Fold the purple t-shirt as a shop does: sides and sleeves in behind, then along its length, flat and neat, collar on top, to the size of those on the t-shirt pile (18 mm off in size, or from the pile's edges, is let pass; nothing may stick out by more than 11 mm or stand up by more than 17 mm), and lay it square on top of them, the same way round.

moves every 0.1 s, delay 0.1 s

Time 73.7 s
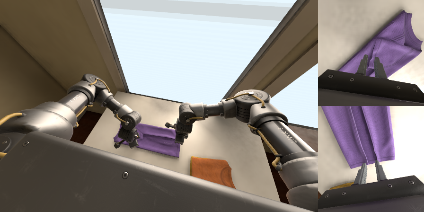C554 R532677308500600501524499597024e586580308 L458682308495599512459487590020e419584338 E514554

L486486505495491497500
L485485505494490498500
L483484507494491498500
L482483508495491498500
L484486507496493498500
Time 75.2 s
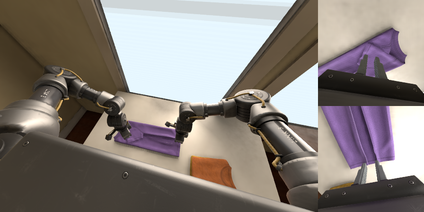C555 R532677311500600500524500597024e586579307 L448672314500600500441500581020e398572333 E514554

R504500513 L503499513 B487500500
R504500513 L503500513 B488500500
R503501511 L503501512 B489500500
R502500508 L502500508 B493500500
L501500504
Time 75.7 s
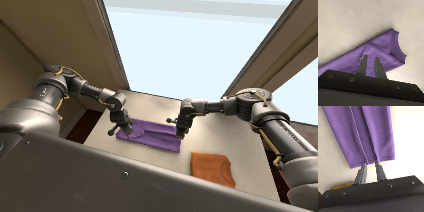C554 R534677317500600501524500597024e586578308 L449672320500600500441500581020e398571335 E514554

hold
R501500500 L501500501 B500500501
L502500501 B500500502
R501500499 L502500500500501500500 B500500504
R501500499500501500500 Le505496503 B500500506
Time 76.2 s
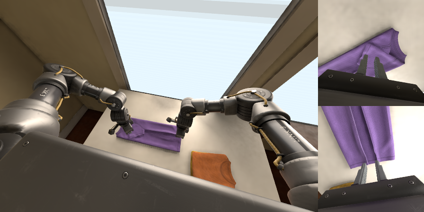C554 R534677317500600501524500597024e586578308 L450672321500600500441500581020e399571335 E514554

R502500499 L501500500 B500500507
R503500499 L503499502500501500500 B500500508
R505500498500501500500 L505500502 B500500509
R506500497500502500500 L506500502500502500500 B500500510
R507500497 L507500502500502500500 B500500511
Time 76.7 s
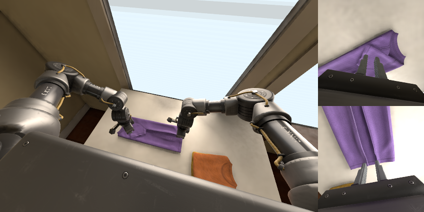C554 R535677316500600501525500597024e588578308 L451672321500600500442500582020e401570336 E514554

R507500497500502500500 L508500503500502500500 B500500512
R507500497500502500500 L509500504500502500500 B500500513
R508500496500503500500 L509500504500503500500 B500500514
R509500496500503500500 L510500504500503500500 B500500515
R510500495500503500500 L511499504500503500500 B500500516
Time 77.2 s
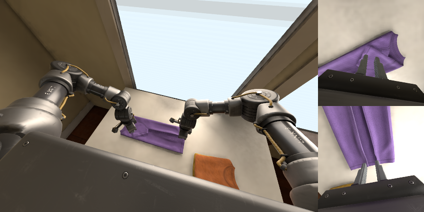C554 R539677315500600501529499596024e592578307 L455672323500600500446500584020e405571337 E514554

R511500495500503500500 L512499505500503500500 B500500517
R512500494500504500500 L512500505500503500500 B500500518
R512500494499504500500 L513500505500504500500 B500500519
R512500494499504500500 L514500504500504500500 B500500519
R513499493500504500500 L515500505500504500500 B500500520
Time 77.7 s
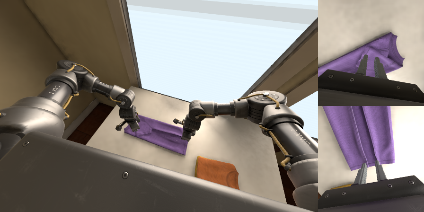C554 R544677313500600500534500594024e597578305 L461672325500600500450500587020e410571339 E514554

R513499492500504500500 L516500505500504500500 B500500521
R514500492500504500500 L517499505500504500500 B500500522
R514500492500504500500 L517499505501505500500 B500500523
R515500492500505500500 L518500505500505500500 B500500523
R515500491500505500500 L518500504500505500500 B500500524
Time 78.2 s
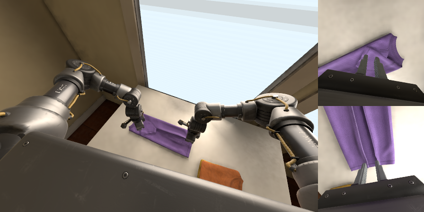C554 R550677309500600500540500591024e604578303 L468672328500600500456500590020e418571341 E514554

R516500490500505500500 L519500504500505500500 B500500524
R516500489500505500500 L520500504500505500500 B500500525
R516500489500505500500 L520500504500505500500 B500500525
R516500488500506500500 L521500503500505500500 B500500526
R516500488500505500500 L521500503501505500500 B500500526
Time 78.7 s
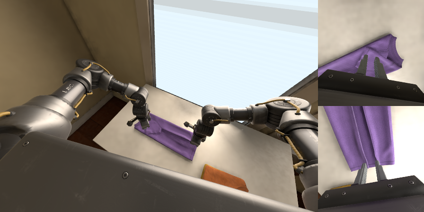C554 R558677304499600500548500588024e611578298 L477672330500600500464500593020e427572343 E514554

R517500487500506499500 L522500503500506500500 B500500526
R516500487500505500500 L522500503500506500500e523497502 B500500526
R516500486500506500500 L522499503500506500500 B500500526
R516500486500506500500 L522499502500506500500 B500500527
R515500486499506500500 L523500501500506500500 B500500527
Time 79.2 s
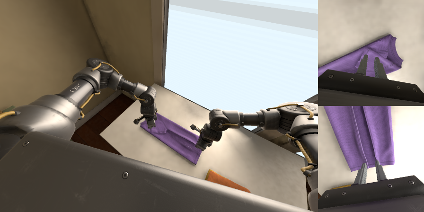C554 R565677298500600501556500583024e619579293 L488672331499600500473500596020e438571344 E514554

R515500486499506500500 L523500500500506500500 B500500527
R515500485500506500500e515497489 L523500501500506500500 B500500526
R515500484500506500500e514498488 L523500500500505500500 B500500527
R515500485500506500500 L523500499500506500500 B500500526
R515500484500505500500 L523500499501506500500 B500500526
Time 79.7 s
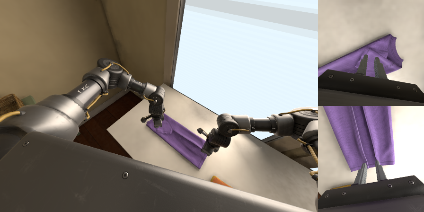C554 R573677292500600500564500577024e626578287 L499672331499600500482500598020e448571343 E514554

R514500484500505500500 L522500499500506499500 B500500526
R513500484500506500500 L522500498500505499500 B500500526
R512500485500506500500 L522500498500505500500 B500500525
R513500484500506500500 L522500498500506500500 B500500524
R513500484500506500500 L522499498500506500500 B500500525
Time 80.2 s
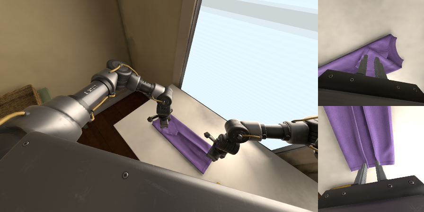C554 R579677284500600500571500571024e634578280 L509672331500600500491500600020e458572341 E514554

R512500483500505500500 L521499497500505500500 B500500524
R511500484500505500500 L521500496500505500500e522498494 B500500523
R510500483500505500500 L521500496500505500500e522497494 B500500522
R510500484500505500500 L520500496501506500500 B500500522
R510500484500505500500 L518500496501505500500 B500500522
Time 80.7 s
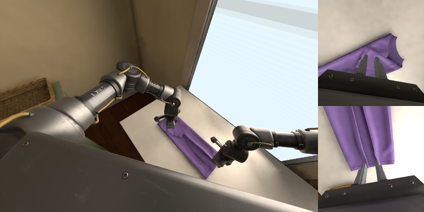C554 R585677277500600501577500564024e639578272 L519672329500600500500500600020e468572339 E514554

R509499485500505500500 L518499496500505500500 B500500521
R509500485500505500500 L518500496500505500500 B500500520
R508500486500505500500 L517500495500505500500 B500500519
R508500486500504500500 L516500495500504500500 B500500518
R507500486500504500500 L516499495500504499500 B500500517
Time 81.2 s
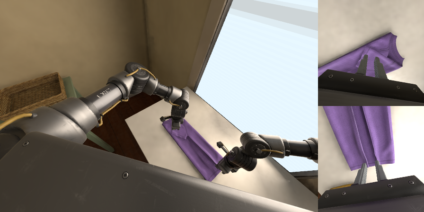C554 R589677270500600500582500558024e644578264 L527672327499600500508500600020e476572336 E514554

R507500487500504500500 L516500495500504499500 B500500516
R506500487500504500500 L515500495500504500500 B500500515
R505499488500504500500 L513500495500503500500 B500500514
R505500488500503500500 L512500496500503500500 B500500513
R505500490500503500500 L511500496500503500500 B500500512
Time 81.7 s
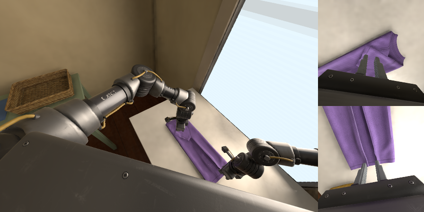C554 R592677264500600501585500552024e647578257 L534672325500600500514500599020e482572333 E514554

R504500490500503500500 L511500496500503500500 B500500511
R504500491500503500500 L510499496500503500500 B500500510
R503500491500503500500 L509500496500503500500 B500500509
R503500492 L508500497 B500500508
R502500493500502500500e502497497 L507500497500502500500 B500500507
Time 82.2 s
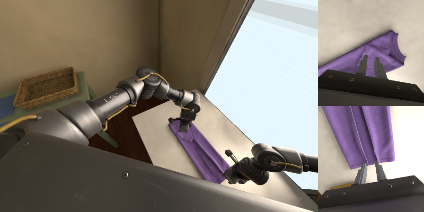C554 R594677259500600501587500548024e650578252 L539672323500600500519500598020e487572330 E514554

R502500494e502497497 L506499497500502500500 B500500505
R502499495500502500500 L506499498 B500500504
R502499496 L505500498 B500500503
R502500496 L504500498500501500500
R501500497 L503500498
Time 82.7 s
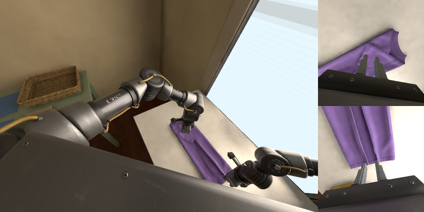C554 R595677257500600501589500546024e651577250 L542672322499600500521500598020e490572328 E514554

R500500497500501500500
L502500500500501499500
R500500499 L501500500
hold
hold
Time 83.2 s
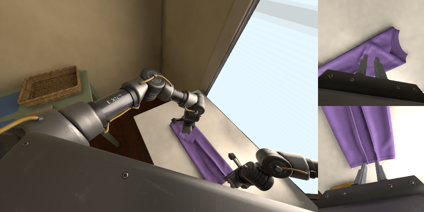C554 R595677256500600501589500545024e651577249 L543672322500600500523500597020e490572328 E514554

R500499505500502500514 L498500501500504500518
R500497510500504500500 L497500501500507500500
R500496516500506500500 L495500502501510500500
R500496517499506501500 L494500502501511500500
R500497519499507501500 L494500503501512500500
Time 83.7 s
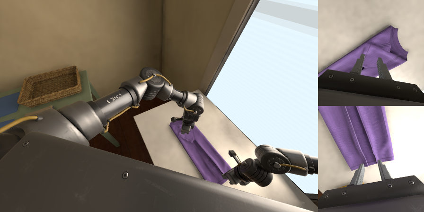C554 R595676261499600500592500540038e650575252 L542672322500600501534499594038e490571329 E514554

R500496519499507500500 L494500503500513499500
R499497520500508500500 L495500502500514499500
R499496522500508500500 L494500502500515500500e491504504
R499496523499509501500 L493500503501516500500e492503504
R499496524499509501500 L493501503501516500500
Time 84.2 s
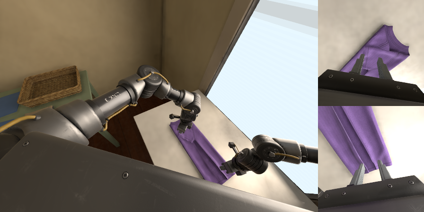C554 R595674270498600499596502527038e648573258 L539672324501600501554498584038e486571331 E514554

R499496525499509500500 L493501503501517499500
R498497525499509500500 L494501503501517499500
R497497527500510500500 L493500504501518499500
R497497528500511501500 L493500505501519500500
R495497528499511501500e491496518 L493501505501519500500
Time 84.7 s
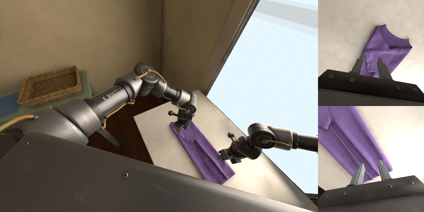C554 R594673283498600499599503512038e645572265 L536672326503600502576496565038e484569333 E514554

R495498529499511501500e490495519 L494501504500519500500e492502504
R494498529499511500500 L494501504500520500500
R494498530500511500500 L494501505501520499500
R492498531500511501500 L495501505501521499500
R492499531499512501500 L495501505501521499500
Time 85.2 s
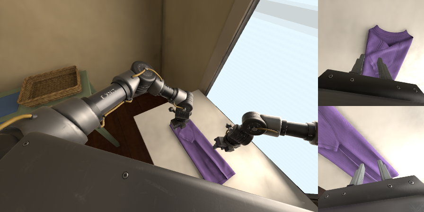C554 R591672296496600498600504494038e640571274 L533673328504600502593495537038e481569335 E514554

R491500531499513500500 L497501505501521500500e496499502
R490501532499515500500 L496502506501520500500e495504502
R488501534499516500500 L496502506501520500500
R487501535499516500500 L496502507501520500500
R486501536499516500500 L496502507502520500500
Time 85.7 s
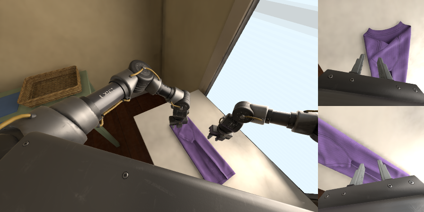C554 R586672312495600497595504470038e632572283 L531674330505600502600495504038e479568336 E514554

R487502536500516499500 L496503507502520500500e496501502
R486503536500516499500 L496504507501520500500e495505502
R485503536499516499500 L497504507501520501500e495504501
R485504534499516500500 L497504508501519500500
R486504533499516500500 L497504507501519500500e496502501
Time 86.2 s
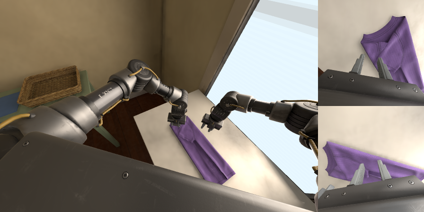C554 R580673328495600497584503446038e620574293 L530675334505600503596496472038e478569336 E514554

R487505531500516500500 L497505506501519500500e495504501
R486504529499516500500 L497505505501519501500e496505500
R487505527500516500500 L497506505502518501500e498506499
R487504525500515500500 L497505505502518500500e496507500
R489505521500513499500 L498505504501518500500e497505500
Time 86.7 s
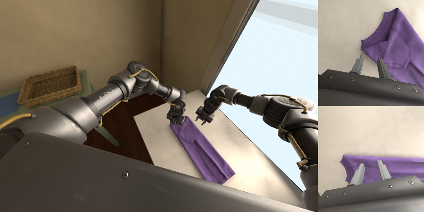C554 R573676342494600497568502426038e608577300 L528678336506600503583497444038e476571336 E514554

R489505518499511499500 L498505504501518500500
R490506516499509500500 L499506502501517500500e501505499
R490506515500507500500 L499505501501516500500e499508499
R489507513500506500500 L500506500501514500500
R488508511500505499500 L500506500501512500500
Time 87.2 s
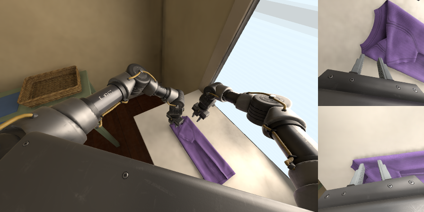C554 R568679350493600497556501417038e596580304 L528681338506600503565498424038e475574336 E514554

R489509510500505499500 L500506501501510500500
R489509508500504500500 L501506501500508500500e500507498
R490509507500504500500 L501506500500507500500e499509498
R490508506500504500500 L501507500501507500500e500511497
R491508505500504500500 L501507500501507500500
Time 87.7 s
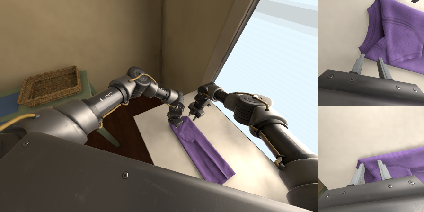C554 R563683354494600496550500413038e586583306 L528684338506600503553499415038e475577335 E514554

R491507504500503500500 L501506500501506500500
R492508503500503499500 L501506500500505500500
R493506503500503499500 L501505500500505501500
R495505502
hold
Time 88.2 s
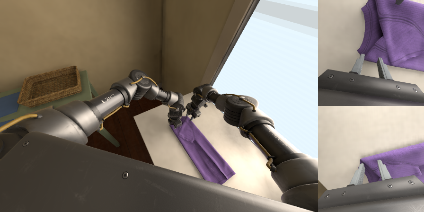C554 R560686355494600496546500411038e578586307 L529687338506600503546500411038e477578334 E514554

L499500500
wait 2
L500500500
R500500500 L500501500
R500505500 L499506498500500499500
R500511500501500501500 L499512497
R500515500 L499515497
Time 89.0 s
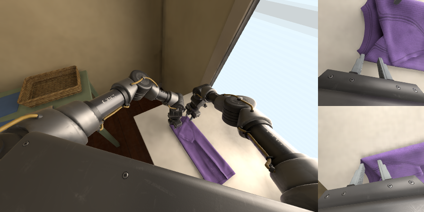C554 R560688355494600497546500411038e576587307 L528688338506600503546500411038e476580333 E514554

R499515500 L500513499
R499513500 L500511499
R500510500 L500508500
R500507500
R500505499 L500502500
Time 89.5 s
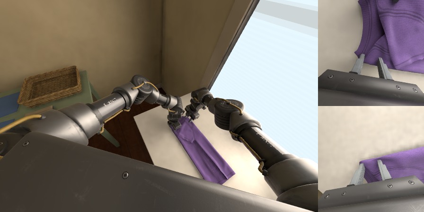C554 R560694355493600497546501411038e568591305 L528693337507600503546500411038e477583331 E514554

R500504499
L500503500
R500503500
hold
hold
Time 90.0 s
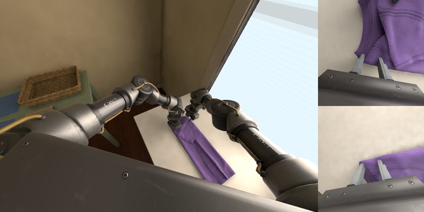C554 R560694356494600497546501411038e567591306 L529693338507600503546500411037e478584332 E514554

hold
R500502499
hold
hold
hold
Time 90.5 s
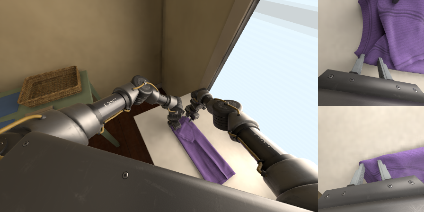C554 R560694356494600498546501411038e568591306 L529693338507600503546500411037e478583332 E514554

R500503499500500500490 L500502500500500500497
R501503498 L501502498
R502503496 L501503497
R502502496 L502503496
R501502497500500501497
R501502498499500500490 L501502497500500500500
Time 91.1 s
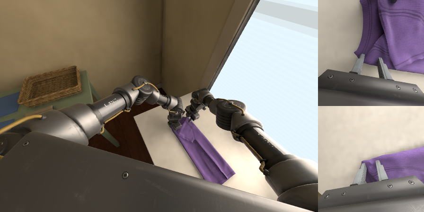C554 R560694355494600498546501411026e573591305 L529693337507600503546500411037e478584331 E514554

hold
R500502500500500500509 L500502500500500500497
hold
R500502500 L500502500500500500497
hold
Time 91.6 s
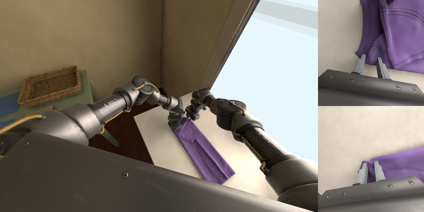C554 R560694355494600498546501411028e572591306 L529693336507600503546500411029e478584331 E514554

L499502500500500500497
hold
hold
R501503498500500500490 L500503500500500500497
R501503497 L501503498
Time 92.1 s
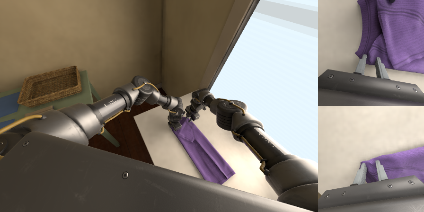C554 R560694354494600498546501411028e573591305 L529693336507600503546500411024e478584331 E514554

R502503496 L501502497500500500497
hold
R501503498 L501503499500500500497
R501502498
hold
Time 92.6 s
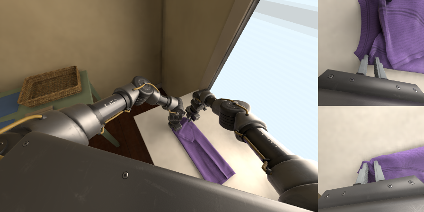C554 R561694354494600498546501411018e576591305 L530693335507600503545500411018e479584331 E514554

hold
hold
R501503498499500500495 L500502500500500500495
L500502499
R501503497 L500502499501499500496
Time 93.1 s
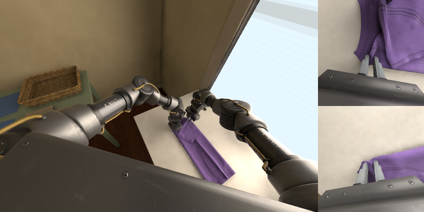C554 R561694353494600497546500411014e575591305 L530693335507600503545499411013e478584331 E514554

R502502497500500500496 L501502498
R502502497 L501502498500500501497
R502503497500500500497 L501503498
L500503499500500500497
R501502498500500500497 L500502499
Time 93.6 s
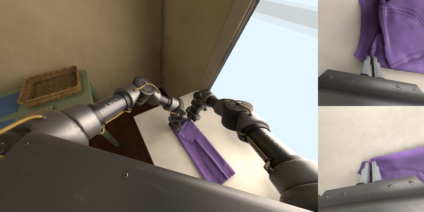C554 R561694353494600498546501411008e578591305 L530693334507600503546500411004e479584331 E514554

hold
hold
R501503499
L500502500500500500505
hold
R501503499499500500500
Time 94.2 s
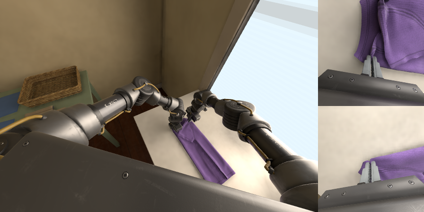C554 R561694352494600498546501411005e579591305 L530693334507600504546500411004e479584331 E514554

hold
hold
hold
R501498497 L500499499499500501500
R502493495 L501495497e498500501
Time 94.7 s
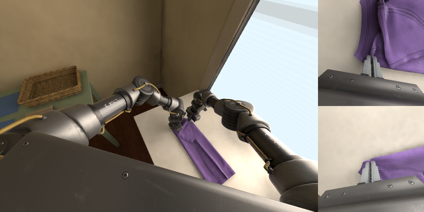C554 R561693352494600497546500411004e579591305 L530693334507600504546500411004e479584331 E514554

R504488493 L502490495e498501502
R505484493 L503487493e496498503
R505482492 L504485493e499494503
R504482491501500501500 L504484492
R505484490 L505484491
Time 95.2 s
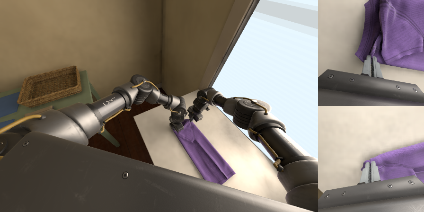C554 R563686349494600498546501411004e591586304 L532687331506600503546500411004e478582332 E514554

R506484490502500501500 L506484490
R506486491502501501500 L507485490
R505488491502501501500 L506487490
R504490492501500501500 L505488491
R504492493501500501500 L505490492
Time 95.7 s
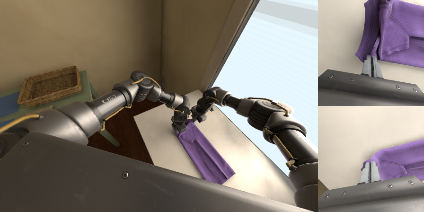C554 R566680344492600501545504411004e603584300 L534680327506600503546500411004e479578333 E514554

hold
R501499498 L501498498
hold
hold
hold
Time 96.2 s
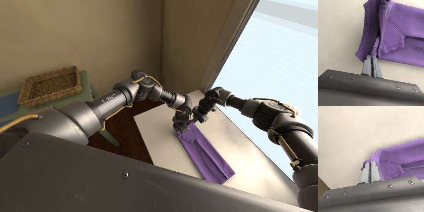C554 R566679343492600501545505411004e605583299 L535679325506600503546500411004e480577332 E514554

hold
R500492498501499500500 L500493498
R501484497502499501500 L501486496
R503480494503499501500 L503482494
R505482490503500502500 L505484491499500500500
R507484489503500502500 L507485489
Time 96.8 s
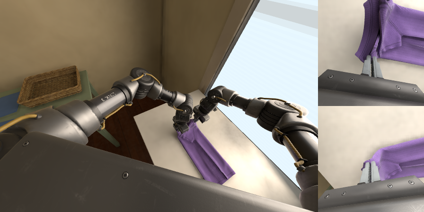C554 R567674342491600504546507411004e611581297 L536674324506600503546500411004e480574333 E514554

R507485489504500503500 L507486488
R507486488505500503500 L507486488499500500500
R506487487505500503500 L506486488
R506487487506500503500 L506487488499500500500
R506487488506500503500 L506487488499500500500
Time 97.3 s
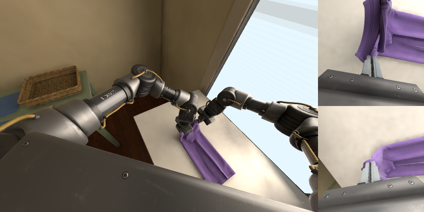C554 R570667336486598511545516412004e623578289 L539668319507600502546498411004e483571333 E514554

R507487487506501504500 L507487488
R507487487506501504500 L507487487499500499500
R508487487507500504500 L507488487
R507487487507500503500 L507488486499500499500
R507488486506500503500 L508488487499500500500
